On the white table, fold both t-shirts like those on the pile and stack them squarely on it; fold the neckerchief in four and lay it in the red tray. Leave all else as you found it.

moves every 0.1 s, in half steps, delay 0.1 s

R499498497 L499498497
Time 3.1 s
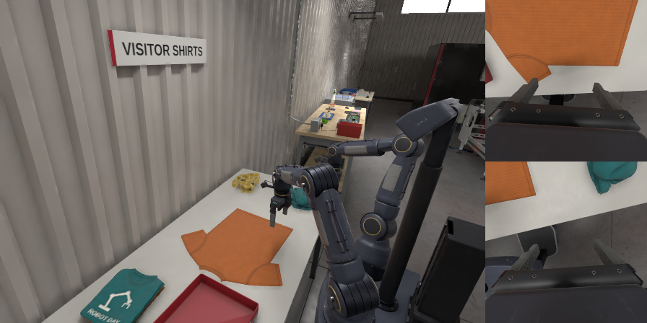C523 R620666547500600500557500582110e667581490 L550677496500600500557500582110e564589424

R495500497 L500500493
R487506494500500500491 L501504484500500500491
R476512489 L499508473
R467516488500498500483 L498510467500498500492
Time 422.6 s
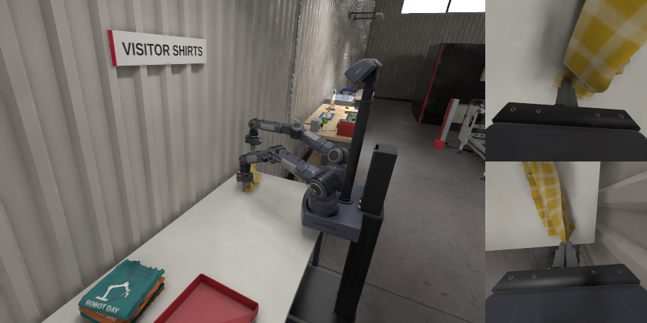C523 R526678705500600500411500545002e597620671 L513723643500600500599500511000e555630585

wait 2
L501496496500502500500
L502494494500504500500
L502492494500504500500
L501488496500506500533
L501486496498510499500
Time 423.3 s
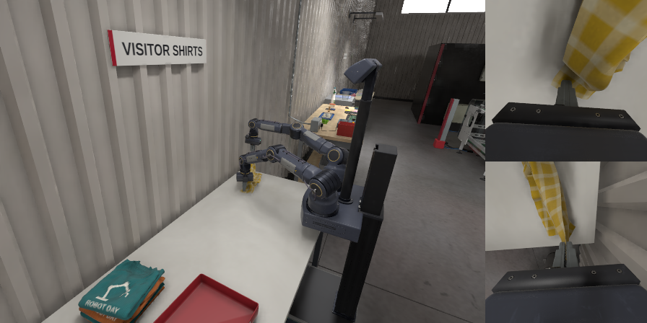C523 R526678705500600500411500545002e597620671 L513722642500600500600500509000e554629585

L501486496498514499500
L499488494499518497500
L499490494501520498500
L498492492499522497500
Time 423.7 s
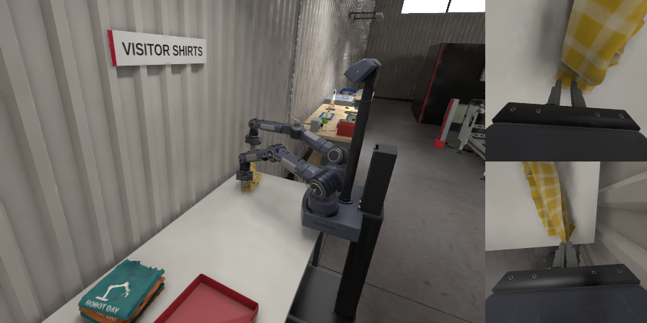C523 R526678705500600500411500545002e597620671 L512720642501600500600499498031e554628584

L499490490499522497500
L499492490499520497500
L500492493501518498500
L501496496501510498500
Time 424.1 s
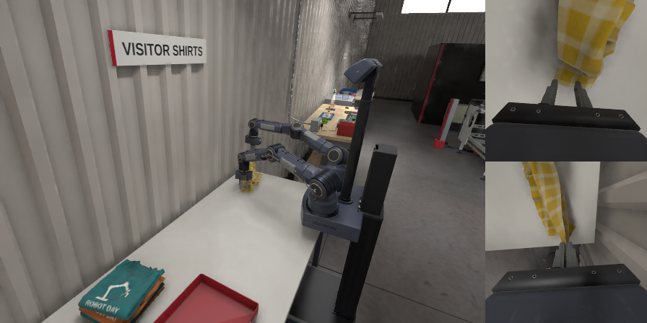C523 R526678705500600500411500545002e597620671 L512718641503600499598497482033e552628583

hold
hold
hold
L502500497
L502504497
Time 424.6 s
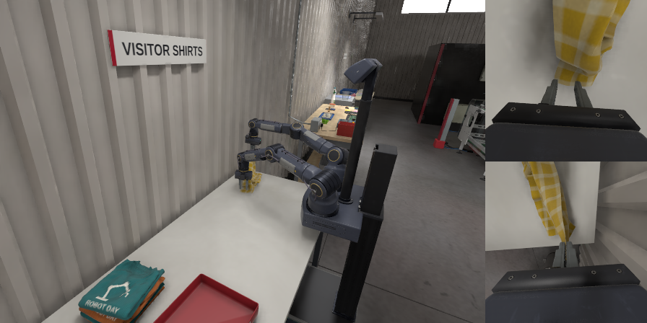C523 R526678705500600500411500545002e597620671 L512718641504600499598496479033e552628583

L501506498
L501506498
L501508498
L502508497
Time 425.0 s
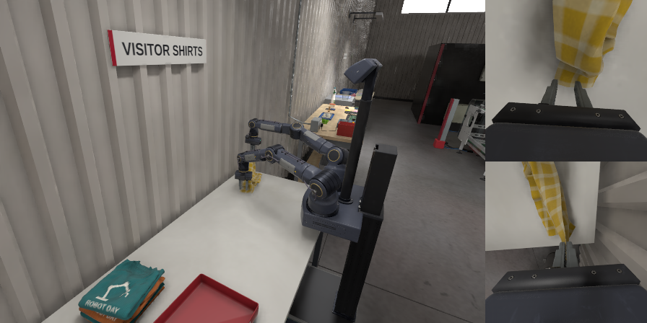C523 R526678705500600500411500545002e597620671 L512720641504600499598496480033e552630583

L501508496
L499506497
hold
hold
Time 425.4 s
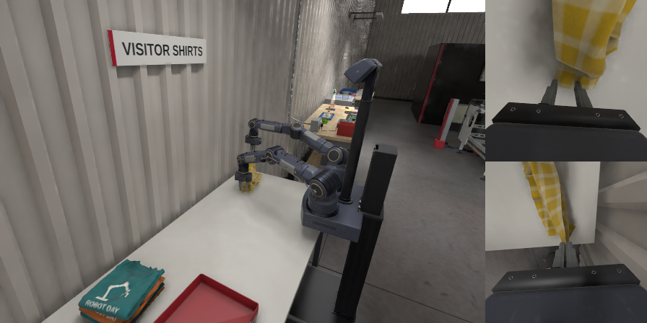C523 R526678705500600500411500545002e597620671 L511722641504600499598496479033e552632583

hold
L502498497
L502502497
L502504497
L502506497
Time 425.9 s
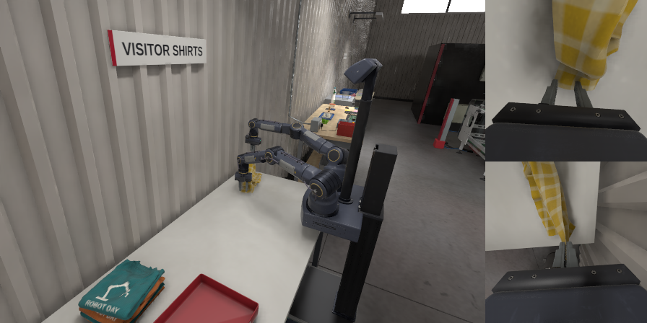C523 R526678705500600500411500545002e597620671 L511722641504600499598496480033e552632583

L502506497
L502506497
L502506497
hold
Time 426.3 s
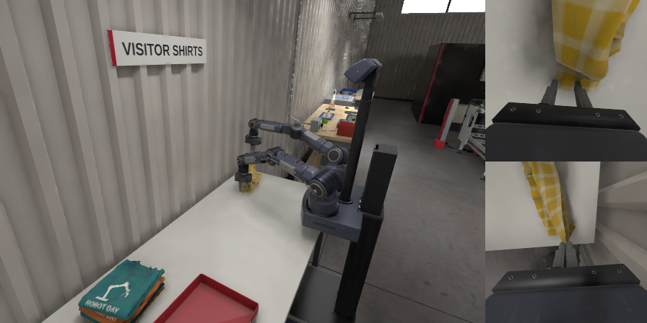C523 R526678705500600500411500545002e597620671 L511723641503600499598497480033e552633583

L503506495500500500500
hold
L503506495500500500496
hold
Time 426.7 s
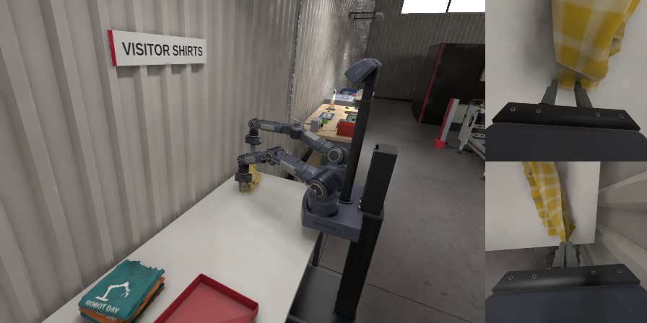C523 R526678705500600500411500545002e597620671 L511723641503600500598497480033e552632583

L506506494500500500490
hold
L509506494499500497497
L509504494
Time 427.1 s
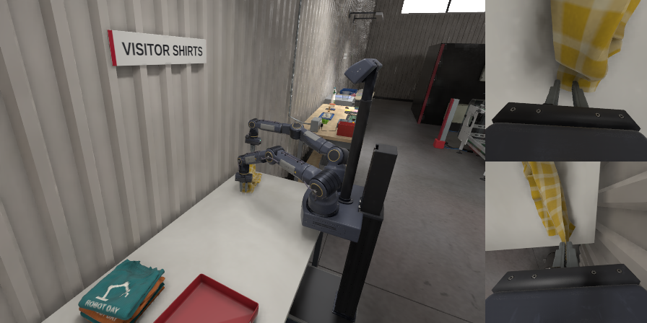C523 R526678705500600500411500545002e597620671 L512723641502600500598498480020e552631583

L509506494498500499495
hold
L509504494498500499496
hold
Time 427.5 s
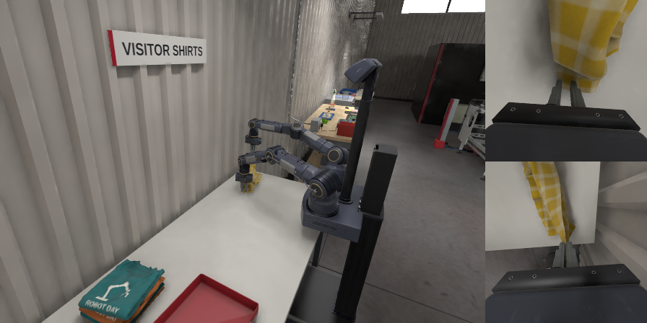C523 R526678705500600500411500545002e597620671 L513723641503600499598497480012e553631584

L508506496501500498496
L508506496
L509504494498502499495
L511504495498502499500
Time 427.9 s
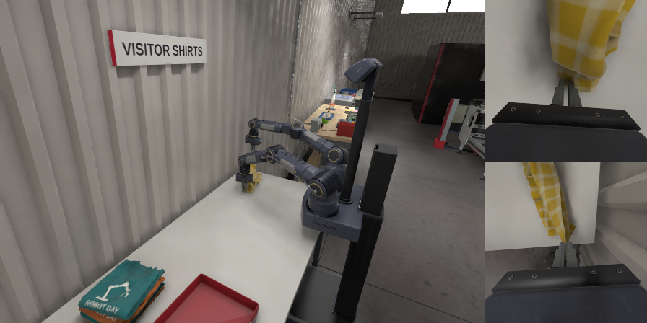C523 R526678705500600500411500545002e597620671 L513723641503600500598497480000e553630583

L509504494
L506506494
hold
hold
hold
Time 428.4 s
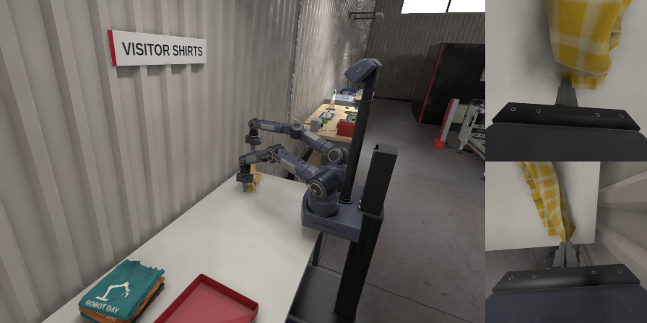C523 R526678705500600500411500545002e597620671 L514723641503600500598497479000e553629583

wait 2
L502498497500500500500
L505496496
L505490496501500503500
L503486495
L501484496501498503500
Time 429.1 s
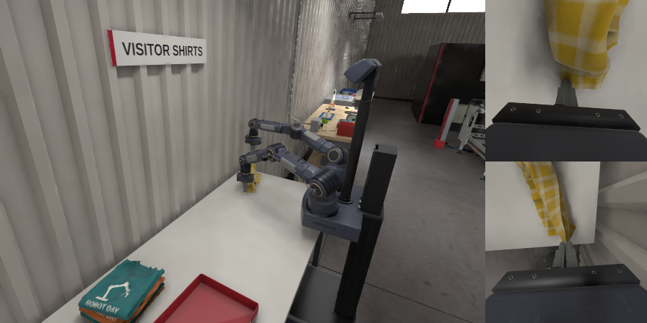C523 R526678705500600500411500545002e597620671 L514722640502600500598498480000e554626583

L502484497501498503536
L504484498501500503500
L504484498
L506488494
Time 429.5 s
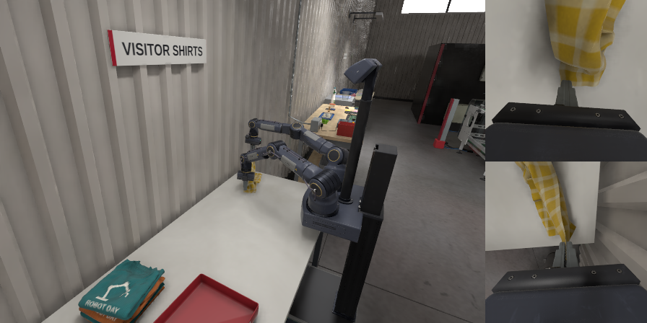C523 R526678705500600500411500545002e597620671 L515719640500600500598500480000e554623583

L506488494
L506488494
L506490494
hold
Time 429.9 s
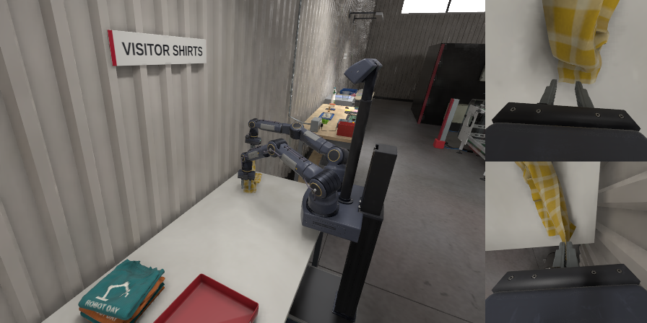C523 R526678705500600500411500545002e597620671 L516717640500600500598500480036e555620583

L502496497
hold
hold
L502502497
L505506496
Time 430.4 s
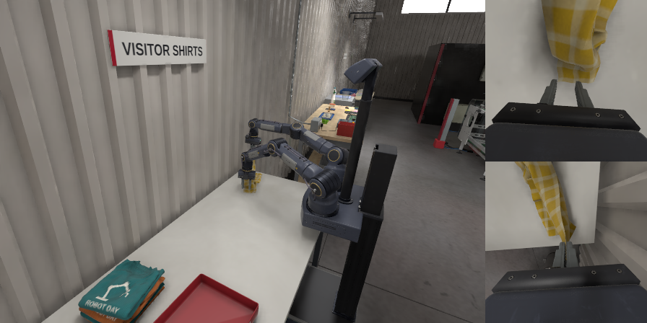C523 R526678705500600500411500545002e597620671 L516717640500600500598500480036e555620583

L505508496
L505508496500500500493
L502508497
L502510497
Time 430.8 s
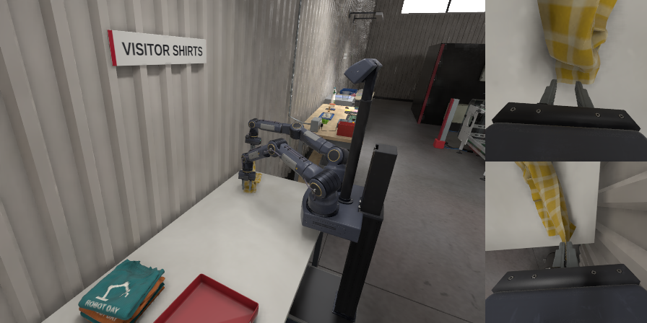C523 R526678705500600500411500545002e597620671 L517719639500600499598500480036e555621583

L501510498
L502510497
L502508497
L502506497
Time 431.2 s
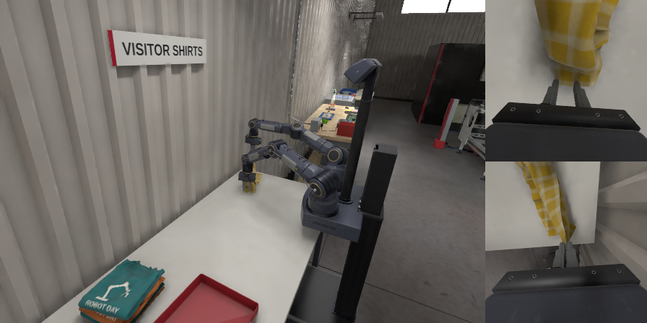C523 R526678705500600500411500545002e597620671 L517721639500600500598500480029e555622584

hold
L499500497
hold
hold
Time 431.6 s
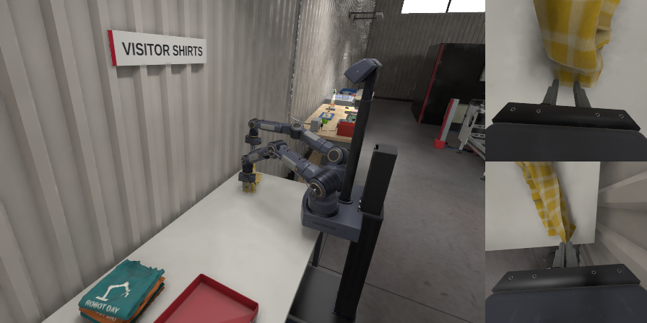C523 R526678705500600500411500545002e597620671 L517722639500600500598500480029e555623584

hold
L502502497
L502504497
L502506497
L501506498
L501506498
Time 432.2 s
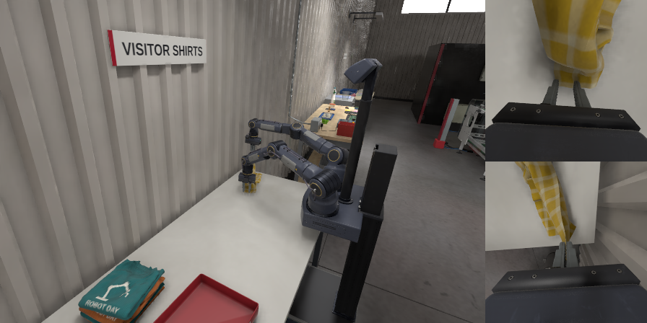C523 R526678705500600500411500545002e597620671 L517723639500600500598500480029e555624584

L501506496
hold
hold
hold
hold
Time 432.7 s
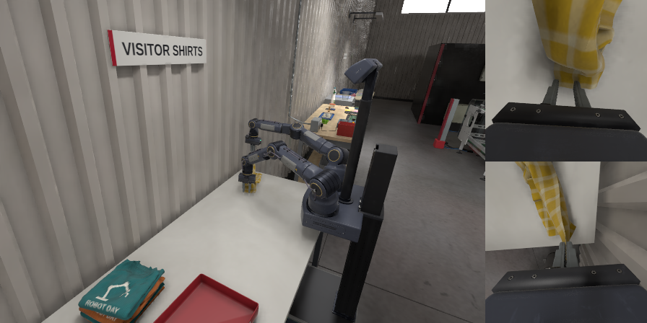C523 R526678705500600500411500545002e597620671 L517723640500600500598500480029e555624584

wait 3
L502504497500500500496
hold
L501506496500500500496
hold
L502504497500500500495
hold
hold
L502506497
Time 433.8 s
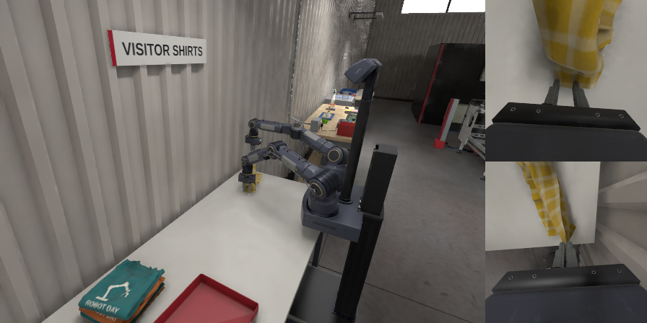C523 R526678705500600500411500545002e597620671 L517723640501600500598500480025e554624584

hold
hold
L501504496499502502495
hold
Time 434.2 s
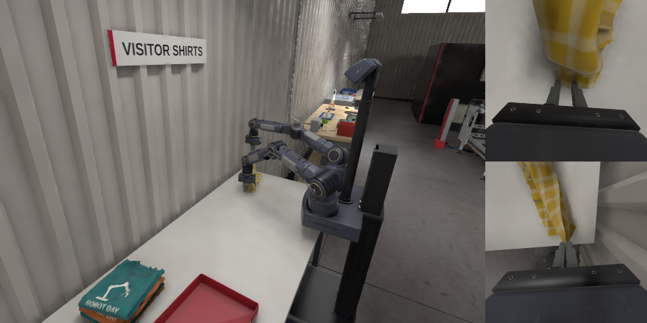C523 R526678705500600500411500545002e597620671 L517723640500600500598500480016e555624584

L501506496500500500500
hold
L503506495500500500496
hold
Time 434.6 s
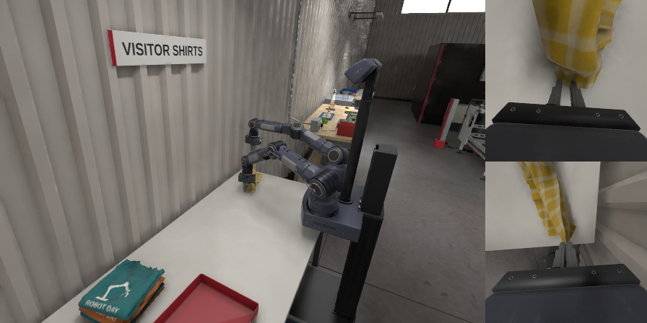C523 R526678705500600500411500545002e597620671 L517723640500600500598500480012e554624584

L502504497
hold
L501506496500500500497
L501506496500500500505
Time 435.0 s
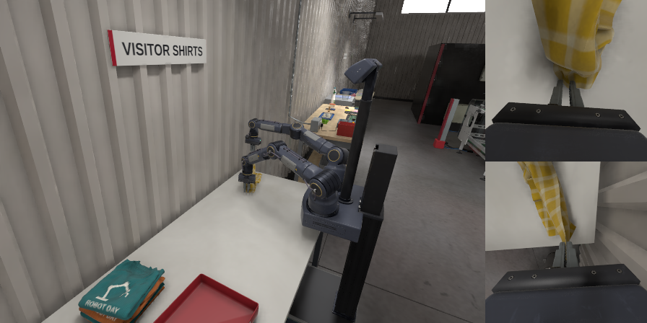C523 R526678705500600500411500545002e597620671 L517723640500600500598500480009e554624584

hold
hold
L503506495499500502490
hold
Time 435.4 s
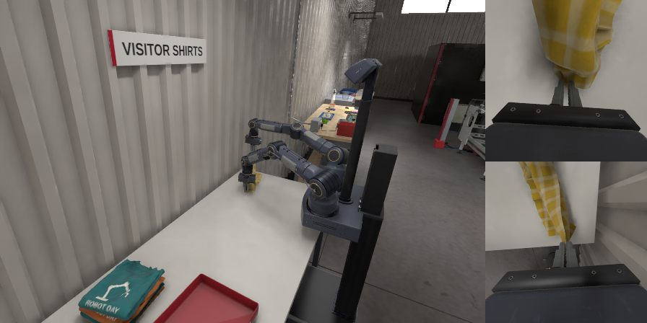C523 R526678705500600500411500545002e597620671 L516723640500600500598500480001e554624584

L502504497
hold
L503506495
hold
hold
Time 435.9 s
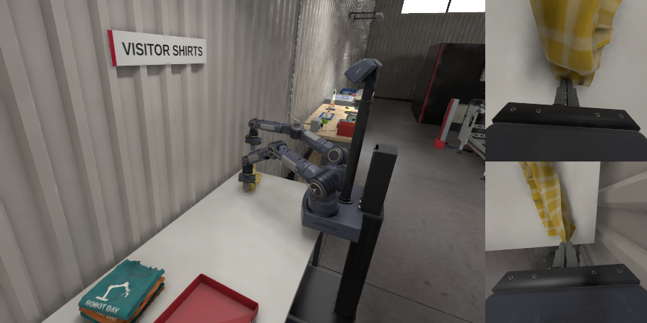C523 R526678705500600500411500545002e597620671 L516723640500600500598500480001e555623584

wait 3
R501496496 L502502494
R500494493 L498496492
R499492490 L498490489498502499500
R502490487 L496482488
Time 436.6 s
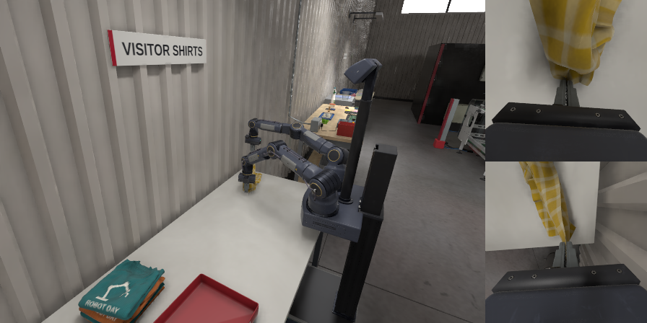C523 R526678705500600500411500545002e597620671 L516723639500600500598500479001e554623583

R500490486 L494476487500502500500
R499488483 L491470484500502500500
R498486482 L489466481
R498484482 L488462478500504500500
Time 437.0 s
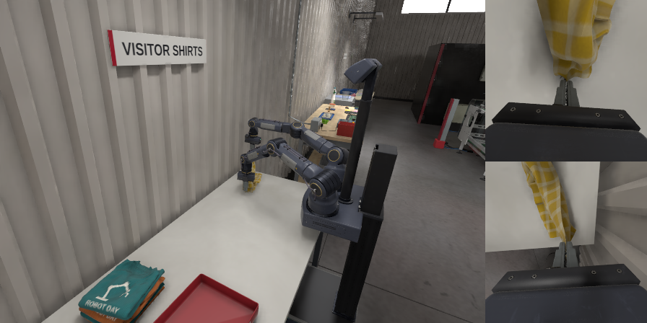C523 R525675702500600500411500545002e598618671 L514717636500600499598500478001e553617581

R499480480 L487458477
R499478480 L485454476500504500500
R499478480 L482452473500506500500
R501476481 L482452473500506500500
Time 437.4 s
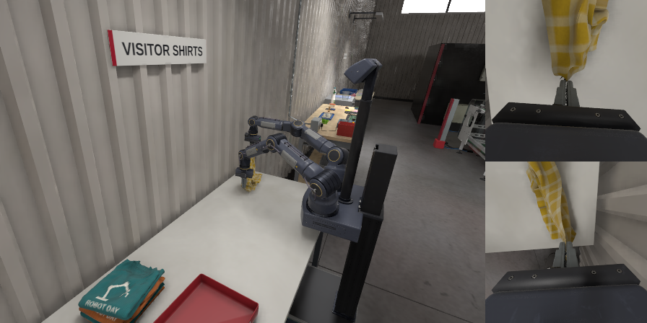C523 R525672698500600500411500545002e598615670 L511708631500600499597500475001e552610577

R501472484 L480448472500506500500
R501472484 L479448470500506500500
R501472484500502500500 L478448468500506500500
R501472484 L479448470500506500500
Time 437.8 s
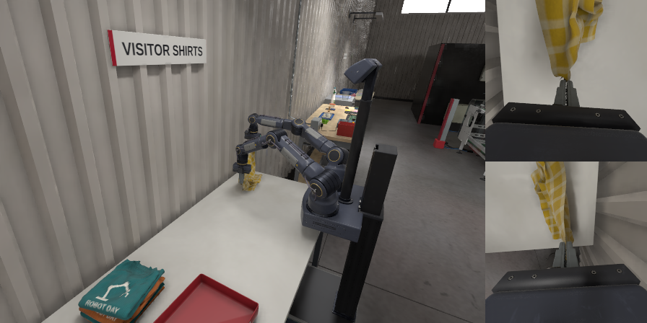C523 R524666696500600500411500545002e599612669 L506697625500600500596500471001e550602571

R502472487 L479446470498506499500
R501472484 L478444468500506500500
R501472484 L478448468500506500500
R502470482 L478448468500506500500
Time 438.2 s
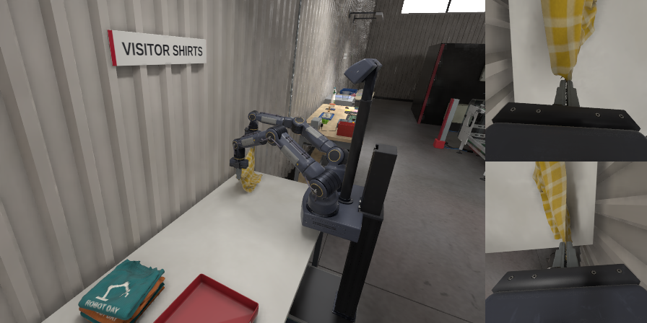C523 R524660693500600500411500546002e599609668 L501686619500600499594500466001e549596565

R502472482 L479448470500506500500
R501474481 L479446470500506500500
R500474478 L479448470500504500500
R499474476 L479450470500504500500
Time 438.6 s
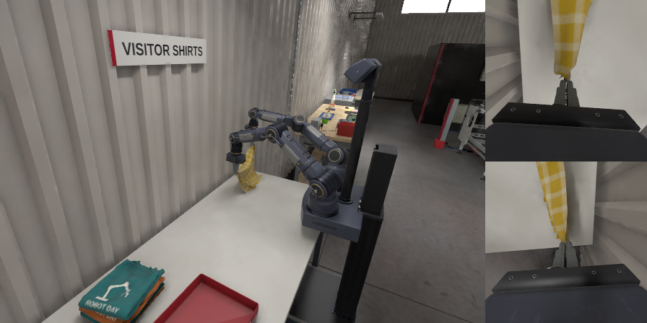C523 R524655689500600500411500546002e599606667 L496675613500600499593500463001e549591560

R498474474 L481450468500504500500
R496476473 L481450468500504500500
R497476472 L479450467
R497476469 L479450467500502500500
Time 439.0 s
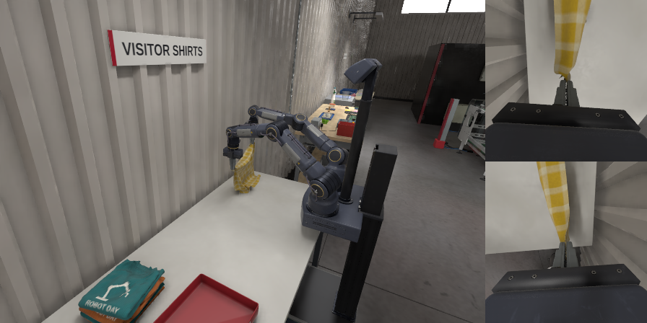C523 R523650684500600500411500546002e598603665 L492664607500600500592500460001e548588555

R497476469e493498493 L481452468500504500500
R496476466e491498492 L481450468
R496478466 L482452469500504500500
R494476465 L482452466
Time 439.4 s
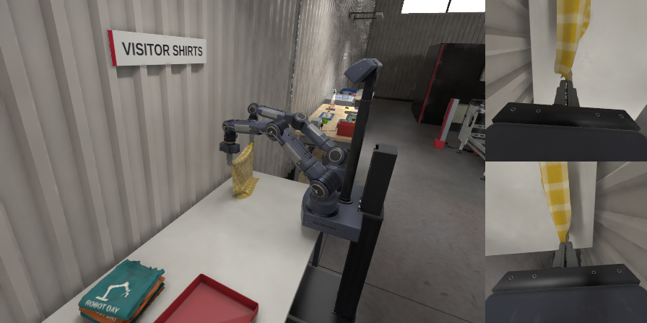C523 R522645678500600500411500546002e598601663 L487654601500600500591499458001e547585551

R493476464 L482454466500504500500
R494478465 L484458470
R495482468 L484460473500502500500
R497484472 L488466475500502500500
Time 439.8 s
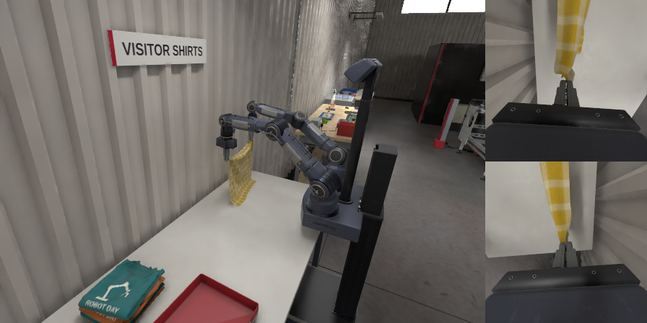C523 R520641671500600500411500546002e596599660 L483645594501600500590499456001e546585548

R498486474 L490472479
R497488479 L492476483500502500500
R498492484 L494480487
R501494488 L497486491
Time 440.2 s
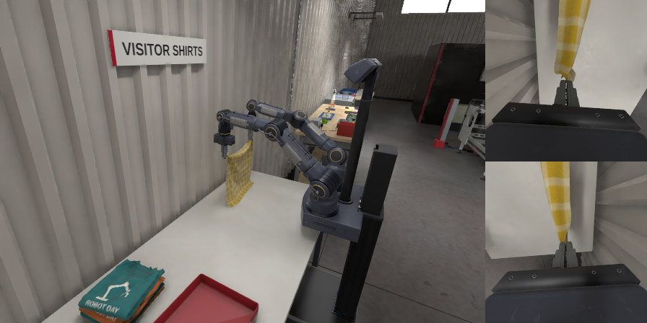C523 R519639667500600500411500546002e595598658 L481640591501600500590499455001e545585546

R503494492 L500492493
hold
hold
hold
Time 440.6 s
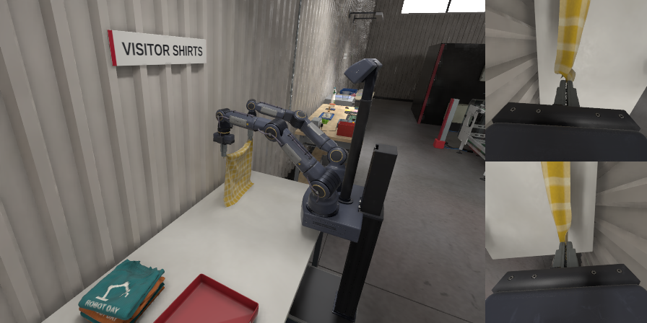C523 R519638666500600500411500546002e595597658 L480639590501600500590499455001e545585546

R501500498
hold
L503500499
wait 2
L503498499
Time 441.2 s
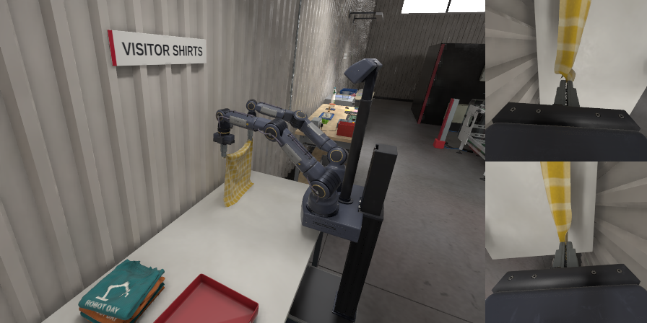C523 R519638666500600500411500546002e595598658 L480639590501600500590499455001e545585546

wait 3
R503496499 L504496498
R501494498501498503500 L506494494
R500490500501496503500 L507490493501498503500
R500488500501496503500 L510488492501496503500
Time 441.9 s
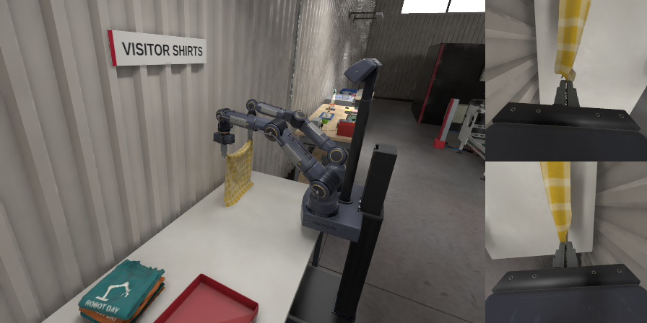C523 R519638666499600500410499545002e595597658 L481639590500600500590500456001e546584546

R497486501501494503500 L513484492501494503500
R497484501502494504500 L512482489502494504500
R497482501502494504500 L512480489502494504500
R497480501502492504500 L515480488502494504500
